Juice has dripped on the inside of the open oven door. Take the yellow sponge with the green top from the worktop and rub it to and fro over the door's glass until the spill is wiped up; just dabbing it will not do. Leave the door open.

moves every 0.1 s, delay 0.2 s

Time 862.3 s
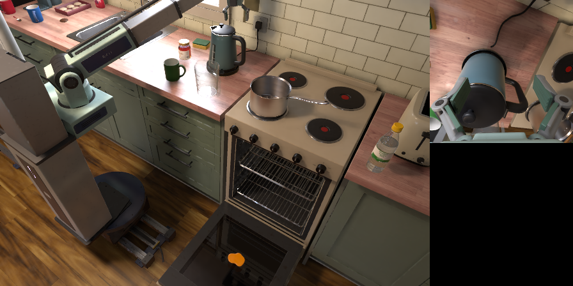C545 R526661630513599507596490473096e498613614

hold
R498498504500498500500
R495495509500495500500
R488492518499491499500
R482488528499486498500
R474490537497481497500
R469495543496478496500
R464504545494477495500
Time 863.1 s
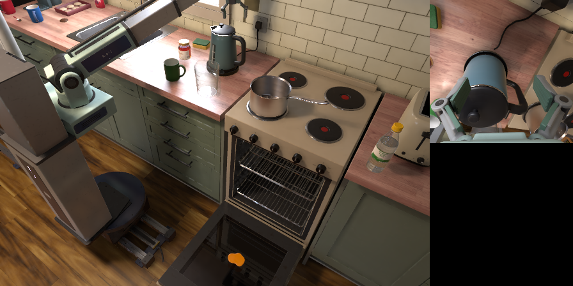C545 R522659636513599508598489483096e494610620

R462512543493476495500
R460518540492476495500
R460521537491476495500
R458522535490477495500
R457523533489477495500
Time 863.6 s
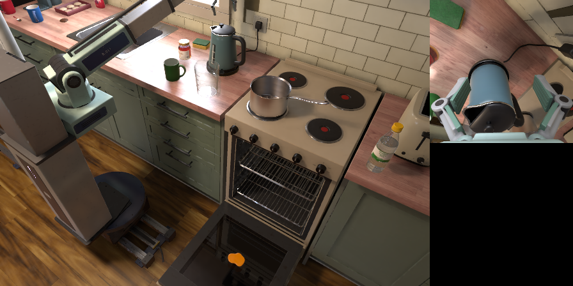C545 R508661652517598504597482516096e478614637

R456522532488477496500
R455520532488477496500
R454518532488477497500
R453517531488477497500
R453517532488477498500
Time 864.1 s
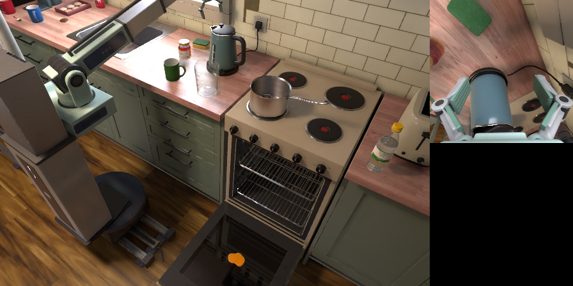C545 R491670665524597495586481548096e459622652

R453517532488477498500
R454520534488477499500
R457524536489477500500
R467530534490477501500
R481534530491479502500
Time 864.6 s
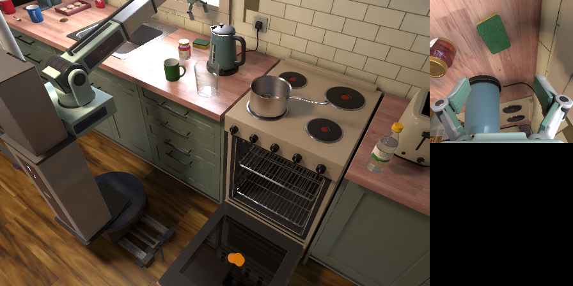C545 R473677678529595488566489574096e440630667

R493532523493483502500
R501527516495487502500
R504517509497492501500
hold
R502504501500498500500
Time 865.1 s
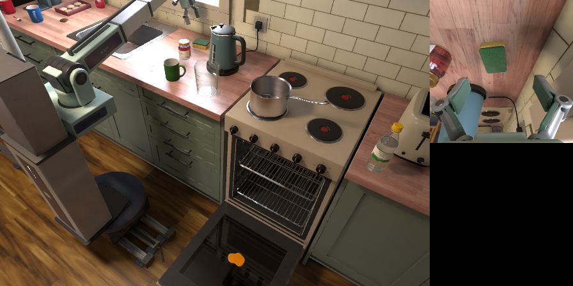C545 R467688688531594485547499588096e436639675

hold
hold
R500500500
hold
R501503498
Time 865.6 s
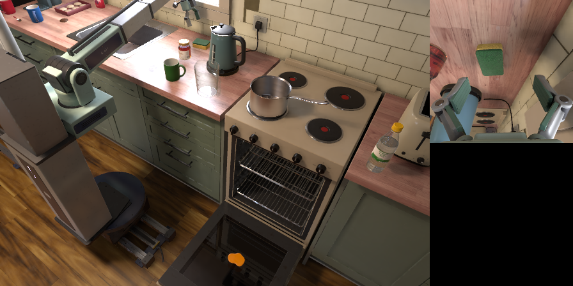C545 R467690689531594485543500590096e437641676

R504507494
R509515486
R514523479
R517531474500499500500
R519537473
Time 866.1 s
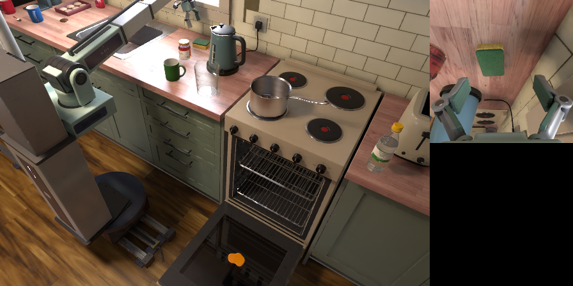C545 R469693686531594485543500590096e438644673

R518538476
R517537482
R513532488
R509525493
R506517496
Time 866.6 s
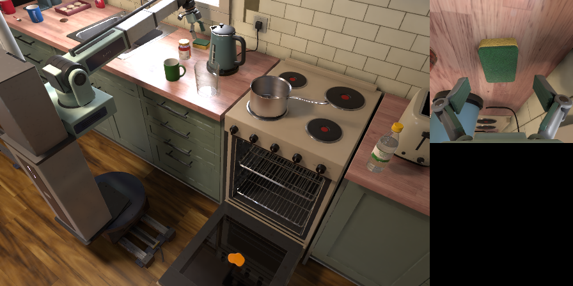C545 R476707677531594486542500591096e444657665

hold
hold
R500501500500500500460
R500500500500500500460
R500500500500500500460
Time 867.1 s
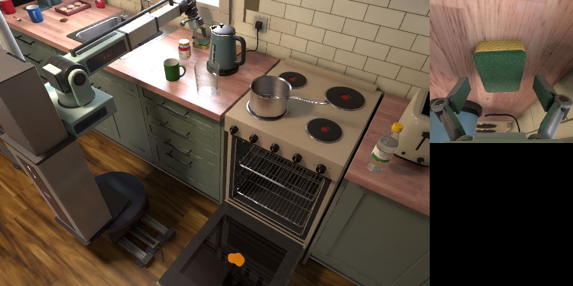C545 R478712676531594486542500591096e445660664

hold
R500500500500500500460
hold
hold
hold
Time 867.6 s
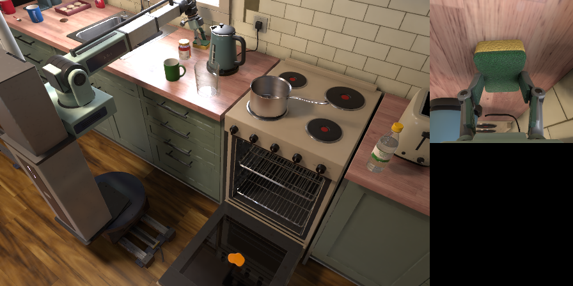C545 R478712676531594486542500591056e445660664

hold
R500497499
R499490499
R497478497
R496465496500500500497
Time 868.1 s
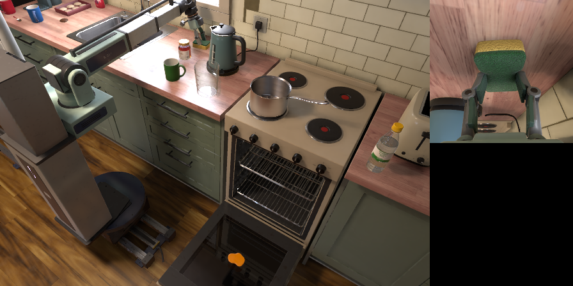C545 R478711676531594486542500591047e445659664

R494452495500500500496
R493443494500500500509
R493441494
R493444494
R495454495
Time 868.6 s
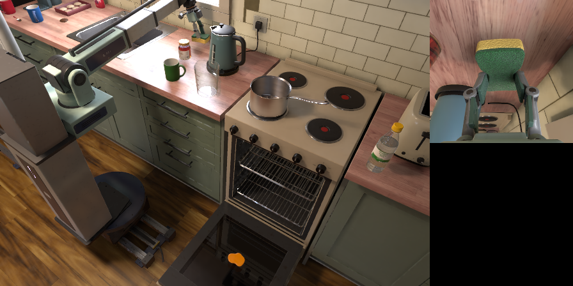C545 R476696674531594486542500591044e443644662

R496466496
R498479497
R499489499
hold
hold
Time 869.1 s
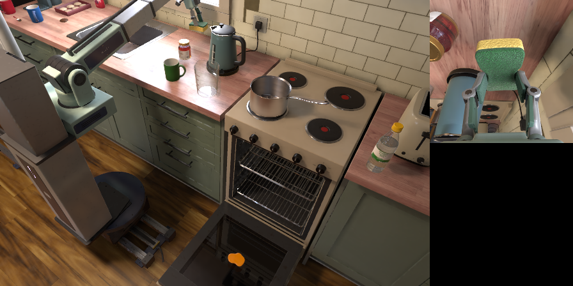C545 R474680673531594486542499591046e442632661

hold
hold
R497498492
R494494483
R490489468
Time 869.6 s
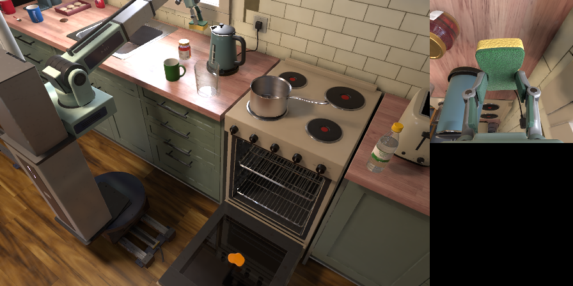C545 R474680673531594486542500591046e442632661

R486484456
R484481444502499501500
R482479436503499501500
R482478431505499501500
R482479429506499501500
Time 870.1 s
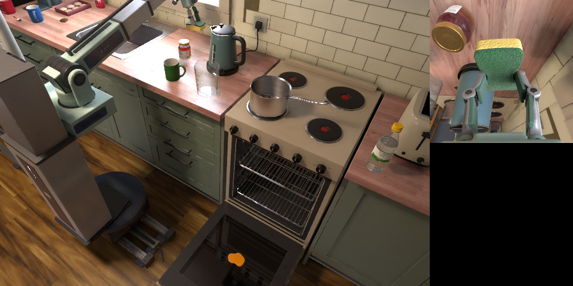C545 R470674658531594487542499591046e436627644

R483480428507499501500
R485480428508499500500
R486481427508499500500
R487482427508499500500
R488483427508498500500
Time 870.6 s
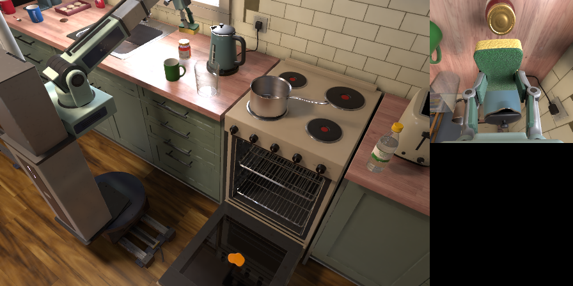C545 R463666630530595496541491591046e429621612

R490485426508498501500
R491486426508499501500
R493488425506499501500
R494490425505499501500
R496492424
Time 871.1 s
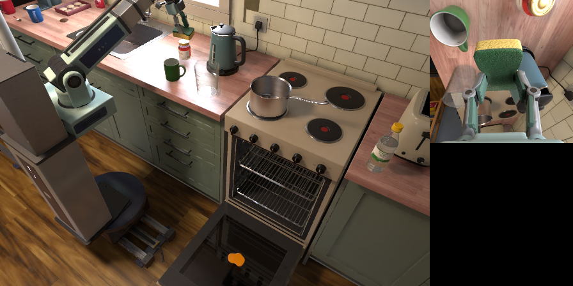C545 R459660601529595508539481590046e424617581

R498495424
R500498423499500500500
R502501423497500500500
R504504423495501499500
R507508424494501499500
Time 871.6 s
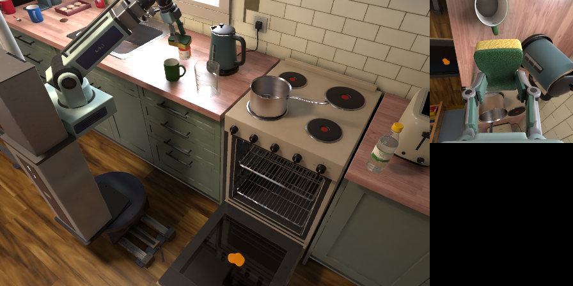C545 R458657571529595512538478590046e422617554

R509511424494501499500
R512516425494501499500
R515521427494501499500
R517526429494501499500
R520531431494501499500
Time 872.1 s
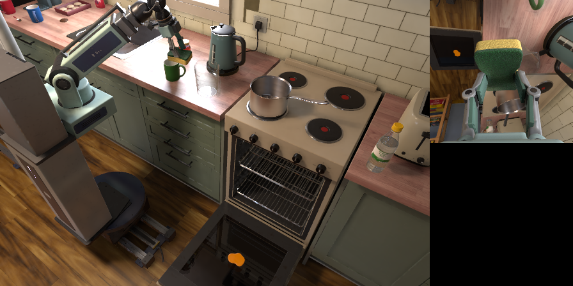C545 R461661542530595506538483591046e423621533

R522535434494501500500
R525539437494501500500
R527543441495501500500
R529546444495501499500
R530550448
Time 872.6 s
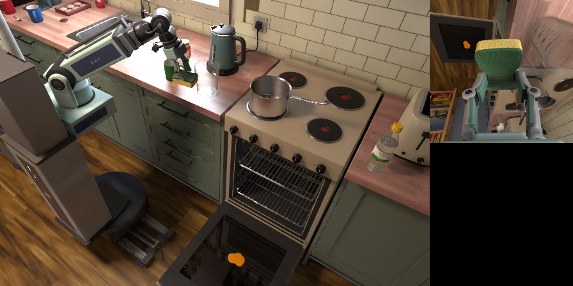C545 R469674516530595499539489591046e430632516

R531553451496500499500
R531555455
R532557457496500499500
R532559460
R532561462497501499500
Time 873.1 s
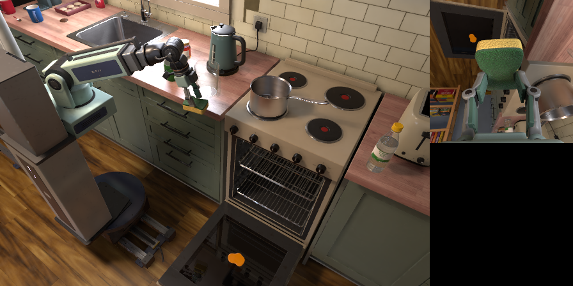C545 R479691497531595495539492592046e438644505

R532562465
R532563467498500500500
R532564469498500500500
R531564471498500500500
R530565472498500499500
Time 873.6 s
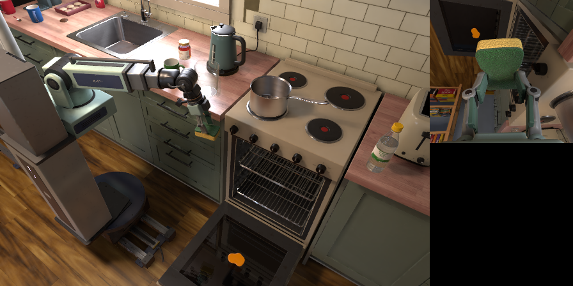C545 R493717481532595492539495592046e452667492

R529566474498500499500
R529567475
R528567476
R528567477499500500500
R527568478498500500500
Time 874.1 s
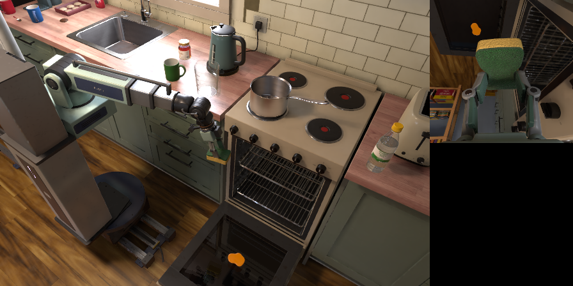C545 R505743471532594490539496592046e464689483

R526569480
R525570480
R525570481498500501500
R524570481
R523571482
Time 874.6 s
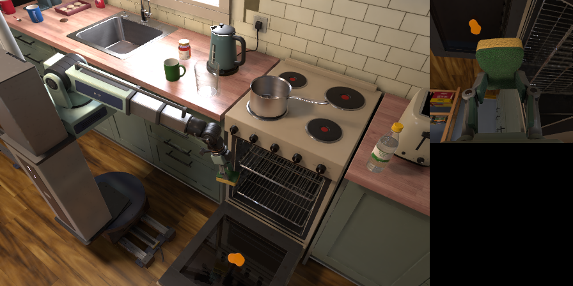C545 R515770462532594488539498592046e475713476

R521571482499501501500
R520572482499501501500
R519573483498500501500
R518573484
R517573484498500501500
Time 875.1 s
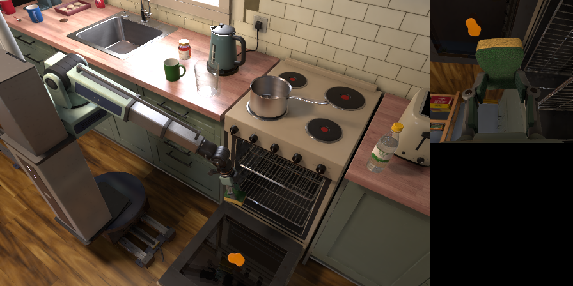C545 R524798455531594486540500592046e486738470

R515573485
R514573485
R512568486
R510561487499500500500
R507548490
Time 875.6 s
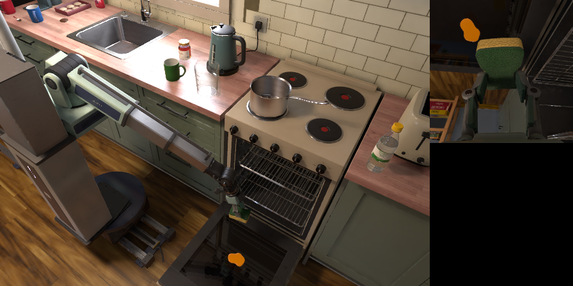C545 R530827449530594484540502592046e494764465

R504534493
R502520496
hold
hold
hold
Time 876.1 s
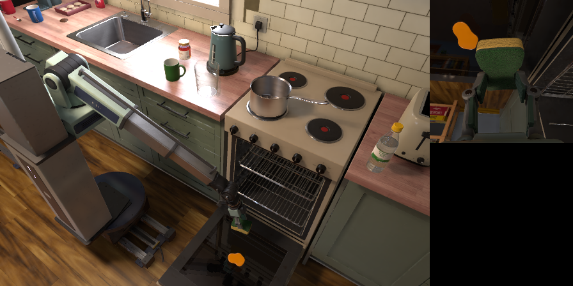C545 R533843446530594484540503592046e496776463

hold
hold
R500504500e500504500
R500512500e501512500
R500522500e501522500
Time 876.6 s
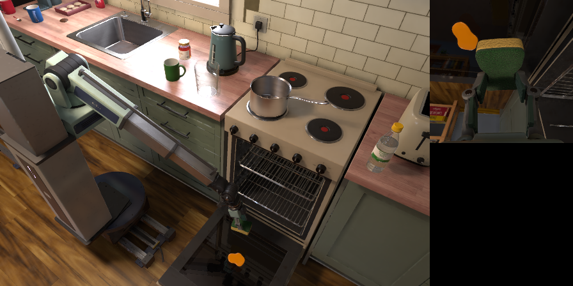C545 R533843445530594484540503592046e496777463

R500531500e501530500
R500536500e501535500
R500538500e501537500
R500536500e501535500
R500533500e500533500
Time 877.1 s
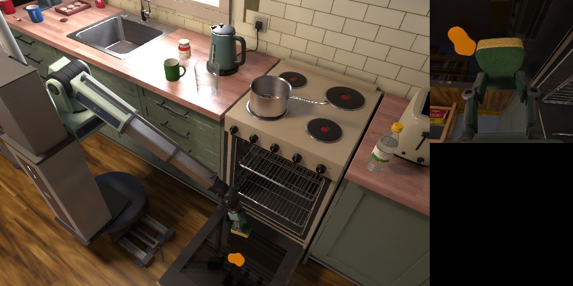C545 R533853445530594484540503592046e496788462

R500529500e500529500
R500521500e500522500
R500512500
hold
hold
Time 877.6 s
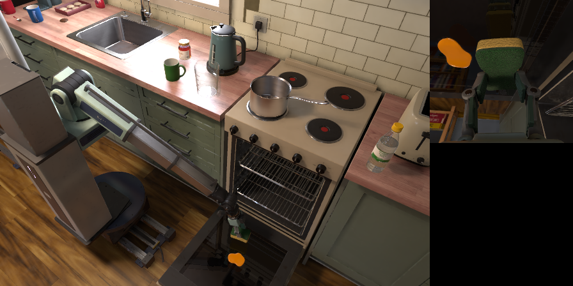C545 R533865445530594484540503592046e496799463

hold
R498501492
R496501483
R492499469
R490498459
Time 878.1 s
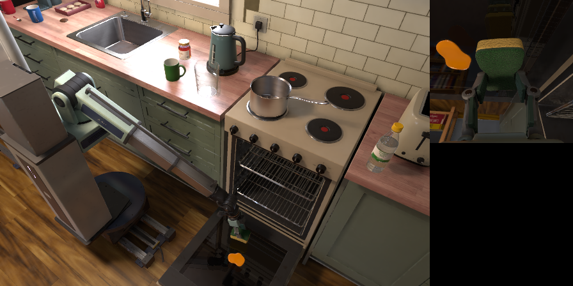C545 R533866444530594484540503592046e496799461

R488497450
R487498446
R488501451
R490505459
R493512472
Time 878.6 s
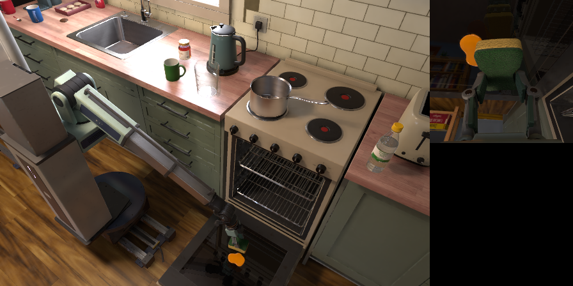C545 R529865428530594484540503592046e492799445

R496520483
R498529493
R500534498
R500528499
R499519499
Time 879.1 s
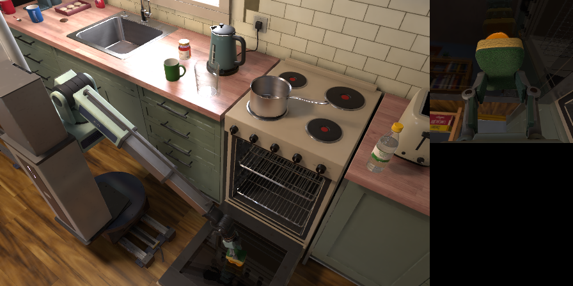C545 R526871418530594484540503592046e491806438

R498508496
R495504492
R492502485
R488501478
R485501473
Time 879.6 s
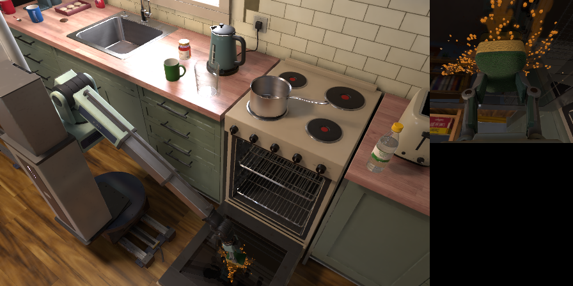C545 R526877417530594484540503592047e490810436

R486501475
R495501492
R507502513
R521503537
R529504552
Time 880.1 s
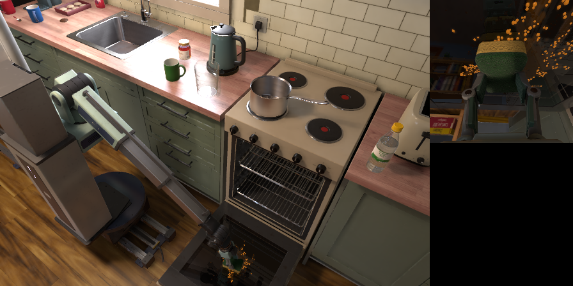C545 R522877410530594484540503592047e487810431

R531504555
R527503548
R513502524
R498501499
R484500474
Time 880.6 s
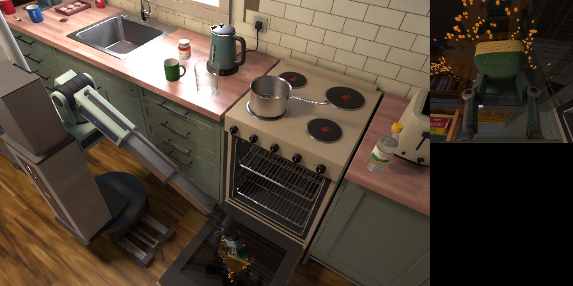C545 R531878427530594483540504592047e496810447

R476500458
R471500449
R469499447
R471499451
R477500460
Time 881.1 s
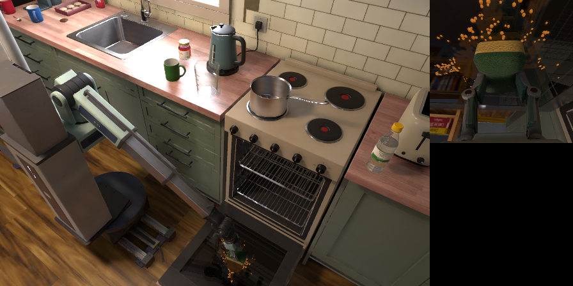C545 R526877418530594484540503592047e491810438

R491501481
R508502503
R523502524
R534503538
R540503545
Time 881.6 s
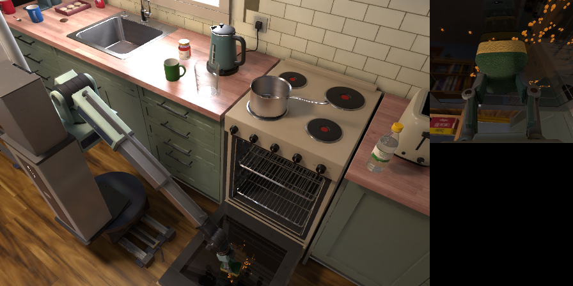C545 R520877407530594484540503592047e487810428

R543504549
R544504550
R543504549
R539503544
R531503536
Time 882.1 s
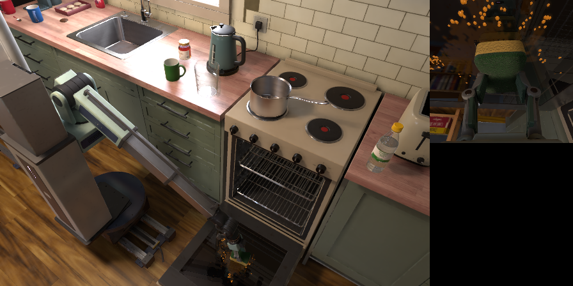C545 R535878423530594483540504592047e501811444

R515502514
R498501489
R482500465
R472499449
R466499439
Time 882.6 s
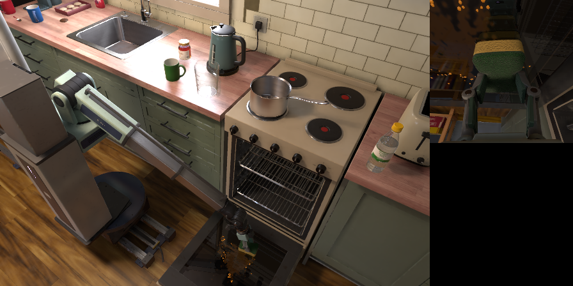C545 R543878431530594483540504592047e506811448

R464499436
R463499434
R462499435
R457499443
R452500455
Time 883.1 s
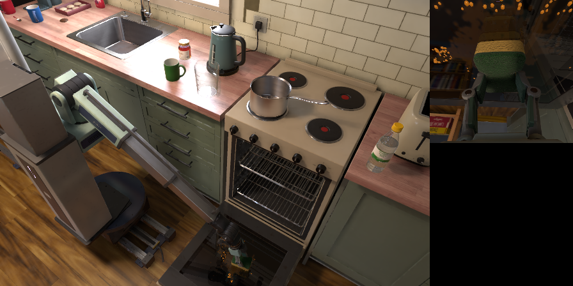C545 R531877408530594484540503592047e494810426

R445500482
R445501510
R463502537
R488503553
R512503562
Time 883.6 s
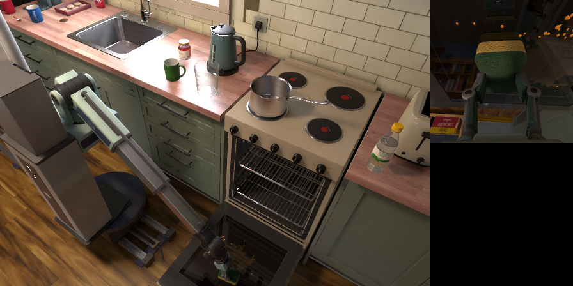C545 R512877398530594484540503592047e477809421

R526504566
R532504567
R535504567
R536504567
R536504565
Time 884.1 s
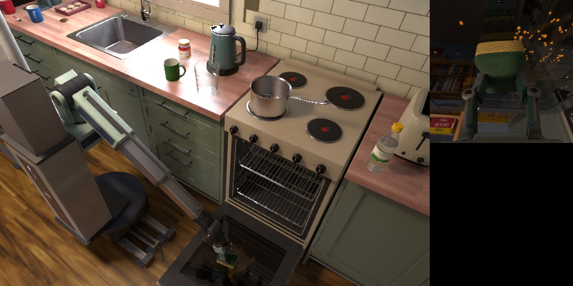C545 R517877421530594483540504592047e484810443

R533504559
R528503550
R519503534
hold
hold
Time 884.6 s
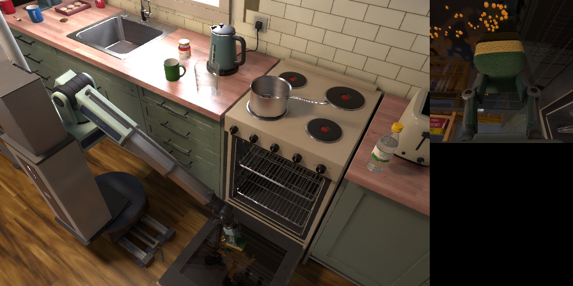C545 R530878443530594483540504592047e494810462

hold
hold
hold
R486501502
R471500501
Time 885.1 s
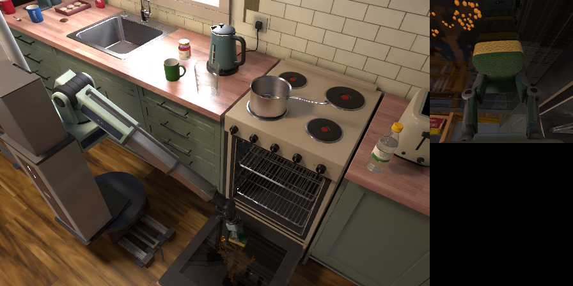C545 R531878447530594483540504592047e495811463

R452500495
R442499485
R441499471
R446499457
R456499444
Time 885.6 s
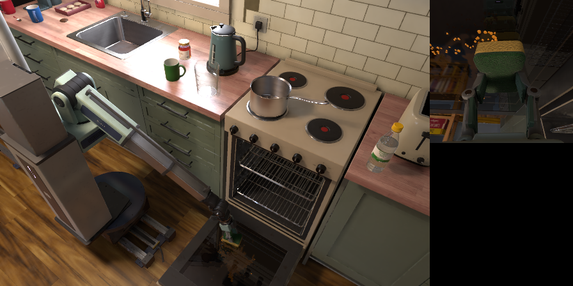C545 R518878444530594484540503592047e480809461

R464499435
R473499430
R480499427
R487499425
R493499425
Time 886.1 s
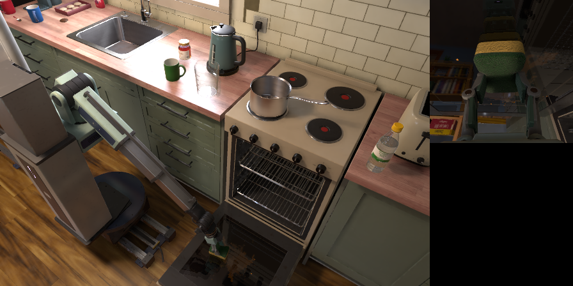C545 R502877422530594484540503592047e468809440

R505499429
R519500438
R539501457
R556502478
R566503500
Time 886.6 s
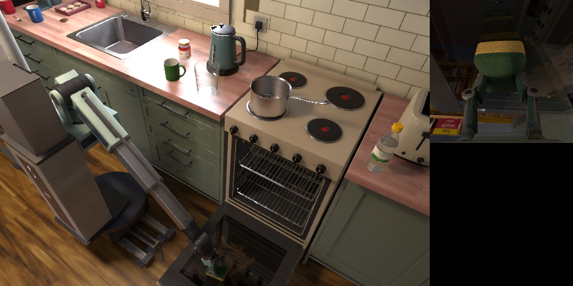C545 R503876396530594484540503592047e472809416

R570503517
R569503529
R567504537
R564504542
R561504547
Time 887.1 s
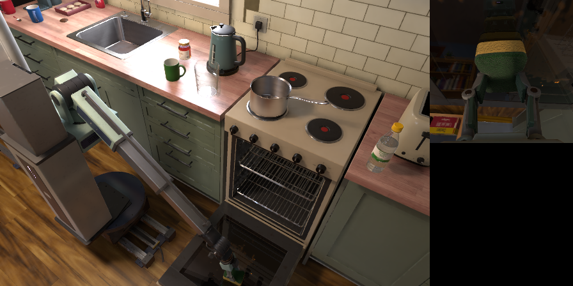C545 R527877397530594484540503592047e496810420

R555504553
R547504559
R538504565
R529504568
R522504565
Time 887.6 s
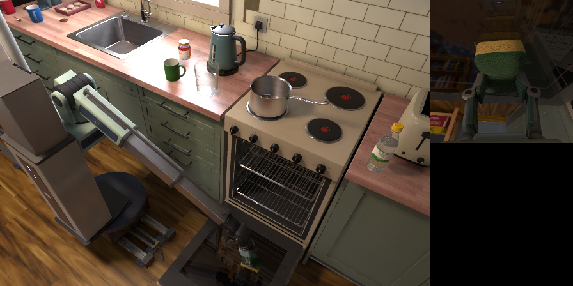C545 R549878416530594483540504592047e514812438

R517501556
R510492538
R503479520
R495459508
R489442502
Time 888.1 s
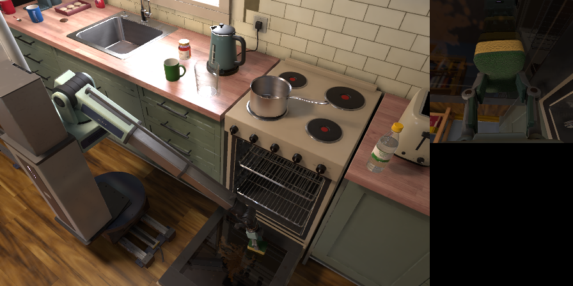C545 R556878437530594483540504592047e520812454

R485431502
R483429502
R483437502
R486449502
R491468502
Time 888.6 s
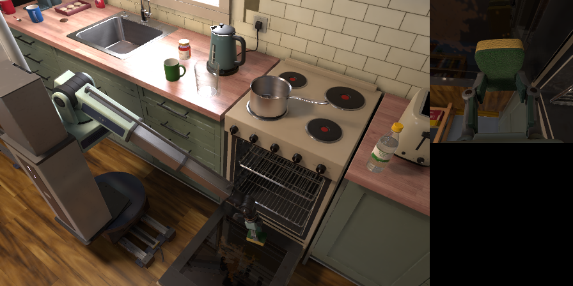C545 R553857439530594484540503592046e515792456

hold
hold
hold
hold
R498492501
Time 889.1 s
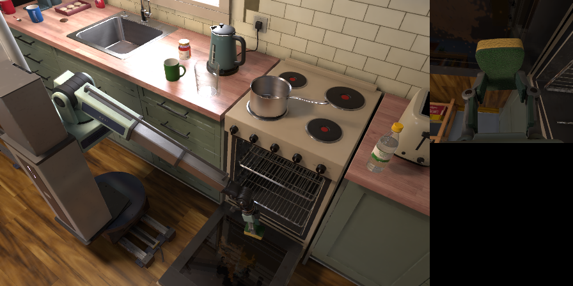C545 R549844440530594484540503592046e511780457

R495482503
R491466505
R488452508
R485440510501500500500
R483433512
